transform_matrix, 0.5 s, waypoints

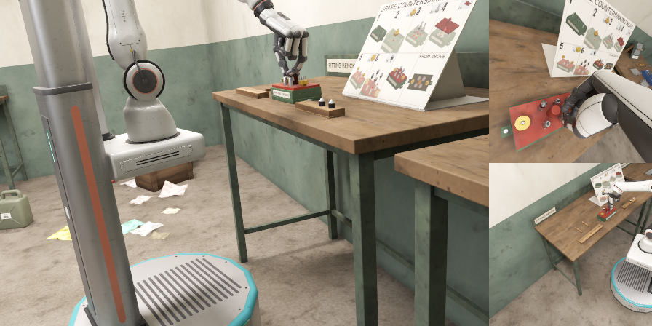R 483 -180 958, -2 9 -100, 44 -89 -10, 0, tips 20 52 175, 35 78 179, 8 68 175, -15 61 79, -31 59 72. Base. Camera -375 -1227 1058, 50 82 -28, 83 -55 -11
matrix: 0.899 0.438 -0.025 0.483 0.438 -0.894 0.094 -0.180 0.019 -0.095 -0.995 0.958; gripper: 0.000; thumb: 0.020 0.052 0.175; index: 0.035 0.078 0.179; middle: 0.008 0.068 0.175; ring: -0.015 0.061 0.079; little: -0.031 0.059 0.072
base: 0.000 0.000 0.000

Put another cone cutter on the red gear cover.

matrix: 0.900 0.434 -0.029 0.483 0.435 -0.895 0.095 -0.179 0.016 -0.098 -0.995 0.956; gripper: 0.009; thumb: 0.020 0.046 0.175; index: 0.035 0.085 0.179; middle: 0.009 0.076 0.176; ring: -0.015 0.061 0.080; little: -0.030 0.059 0.072
base: 0.000 0.000 -0.001
